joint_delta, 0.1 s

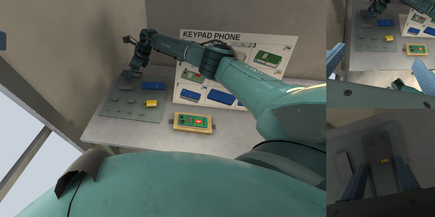R joints 74 19 -75 43 -90 60 -36, 686 -131 55, 30 40 -86, 80 -60 0, 45. L joints 81 34 -20 130 -88 110 42, 350 115 419, 50 -54 -68, -71 -70 3, 110. Torso joints 416. Base. Head -25 52. Camera 98 -31 487, 56 -26 -79, -42 -91 0

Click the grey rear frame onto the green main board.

R496600483700471501613494 L501500500500500500501500 B500500500
